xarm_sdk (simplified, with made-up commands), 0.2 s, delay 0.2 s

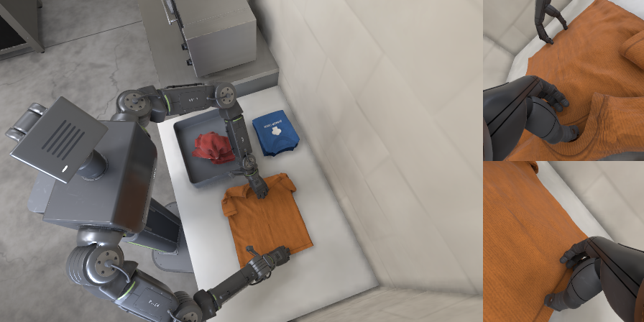R 530 -129 14, 1 0 -100, 85 53 1, 53, tips 13 6 104, 18 72 106, 3 72 105, -10 72 102, -23 74 92. L 437 137 15, 0 0 -100, -60 80 0, 32, tips 13 -17 104, 18 -61 106, 3 -62 105, -11 -62 102, -24 -64 92. Base. Camera 448 -218 1208, -7 39 -92, 100 5 -5
right.set_servo_cartesian([530.0, -129.0, 13.7, 179.6, 0.2, 122.3])
right.set_gripper_position(556)
right.move_thumb(12.5, 6.4, 104.4)
right.move_index(18.0, 71.7, 106.0)
right.move_middle(3.3, 71.7, 105.4)
right.move_ring(-10.4, 72.1, 102.2)
right.move_little(-23.4, 73.8, 91.9)
left.set_servo_cartesian([436.7, 136.8, 15.4, 179.9, 0.2, -143.1])
left.set_gripper_position(334)
left.move_thumb(12.5, -17.3, 104.5)
left.move_index(17.7, -61.4, 105.5)
left.move_middle(3.3, -61.6, 105.3)
left.move_ring(-10.7, -62.2, 102.3)
left.move_little(-23.5, -64.2, 91.6)
base.move(0.0, 0.0, 0.0)

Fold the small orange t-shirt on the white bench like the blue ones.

right.set_servo_cartesian([529.4, -129.1, 12.0, 179.7, 0.2, 122.3])
right.set_gripper_position(570)
right.move_thumb(12.5, 5.8, 104.4)
right.move_index(17.0, 71.7, 105.0)
right.move_middle(3.3, 73.7, 105.4)
right.move_ring(-10.4, 71.9, 102.2)
right.move_little(-23.4, 74.0, 91.9)
left.set_servo_cartesian([437.0, 136.9, 15.1, 179.9, 0.2, -143.1])
left.set_gripper_position(167)
left.move_thumb(12.6, -25.4, 104.5)
left.move_index(17.7, -51.2, 105.6)
left.move_middle(3.3, -53.1, 105.4)
left.move_ring(-10.7, -53.6, 102.3)
left.move_little(-23.6, -54.7, 91.6)
base.move(-0.2, 0.0, 0.0)
